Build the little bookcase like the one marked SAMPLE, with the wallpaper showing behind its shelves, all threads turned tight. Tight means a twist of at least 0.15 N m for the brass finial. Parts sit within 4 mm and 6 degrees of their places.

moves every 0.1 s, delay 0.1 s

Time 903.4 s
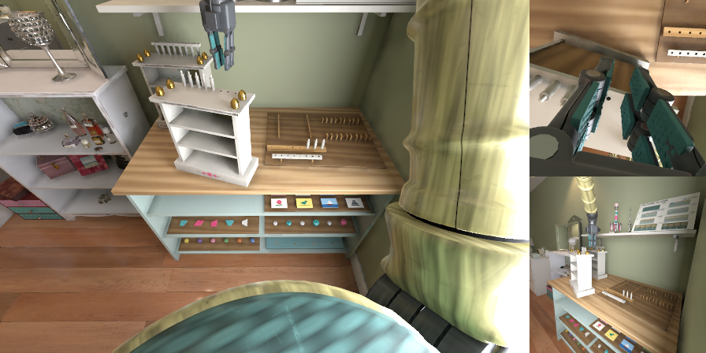C546 R469557431499600502596502471020e547473341

R537532514502497501500e528510509
R536536510502497500500e527510508
R535538507502497501500
R534539503501497501500
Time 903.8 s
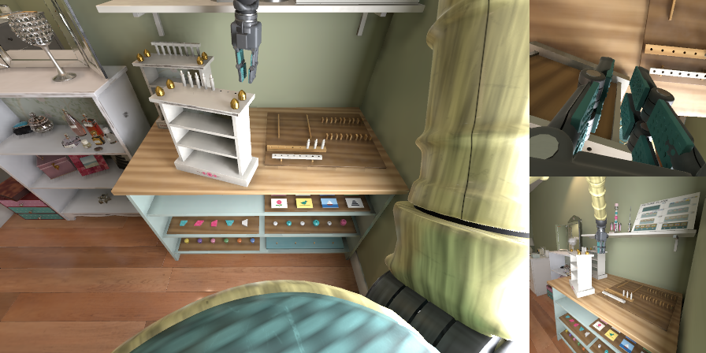C546 R488572439496600504597505476020e560477346

R533540501501496500500
R533540499501496499500
R534539498500497499500e524513507
R535538498500497499500
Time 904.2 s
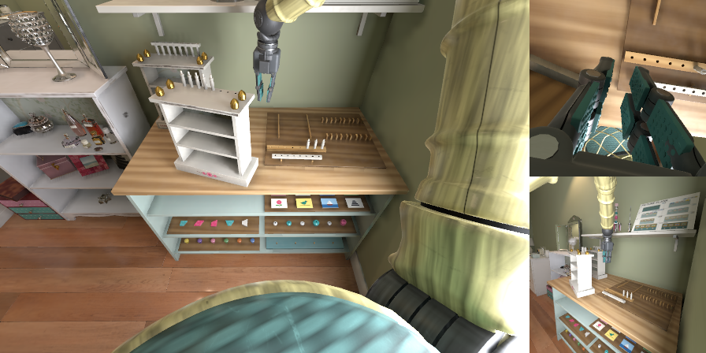C546 R501588440495600506598506481020e569482348

R537537498499496499500
R538535497499496499500
R539533498499496499500
R542531499499496498500e525516505
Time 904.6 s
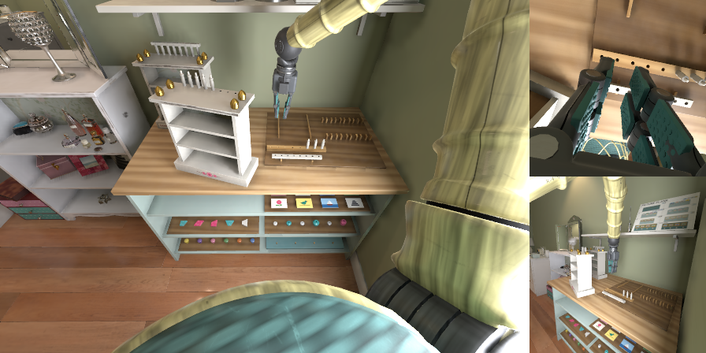C546 R519606439496600504599504487020e580488351

R543529500498497498500
R543526501498497498500
R541522502498496498500
R531516502499497498500e516512502
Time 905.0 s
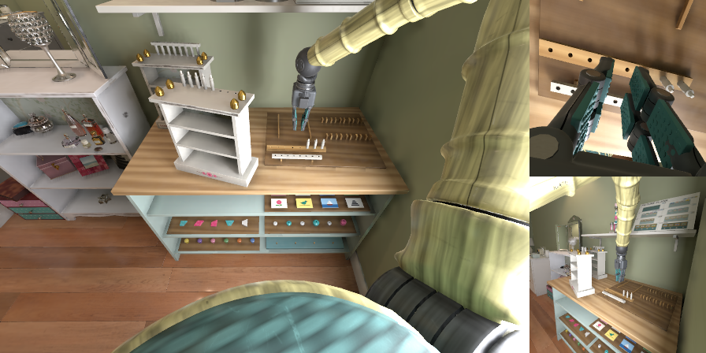C546 R537619439498600502600502492020e591494352

R521511502499499498500e511509502
R510505501e504504501
hold
hold
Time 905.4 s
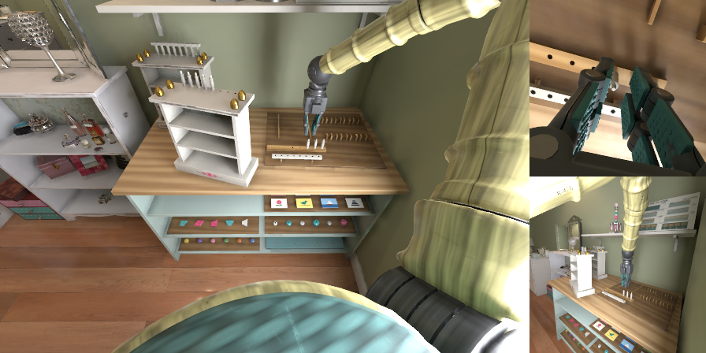C546 R548625440500600500600500495020e596499353

hold
R500509500500499500500
R500517500
R499519500
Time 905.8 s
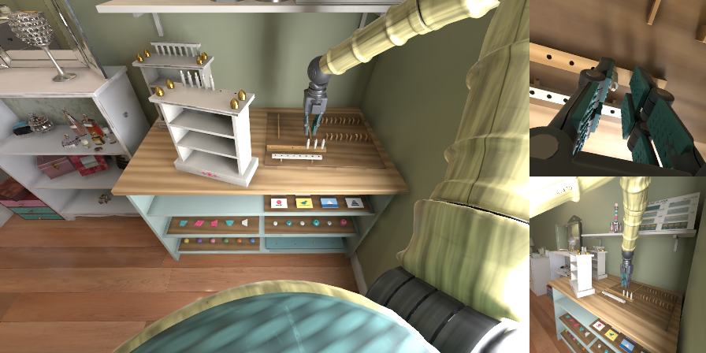C546 R548626440500600500600500495020e596499354

R499515500
R499507499501500500500
R500501499
hold
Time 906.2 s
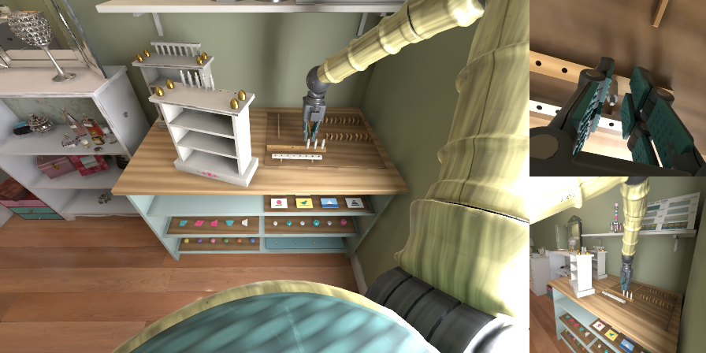C546 R548633440500600500600500496020e594501356

hold
R499499500500500500480
R499499500
hold
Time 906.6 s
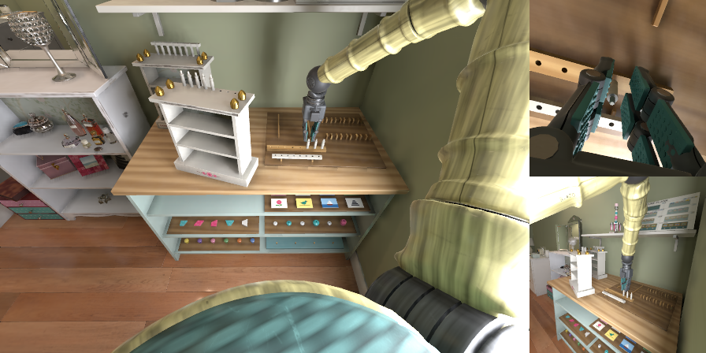C546 R548633440500600500600500496020e594501356

hold
hold
hold
R500488500
R500476500e506491491
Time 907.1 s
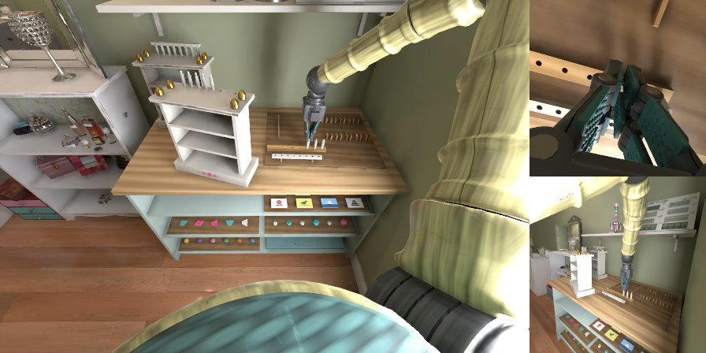C546 R548633440500600500600500496004e594501356

R499468499e507489488
R499468499
R496473499499501500500
R491479497
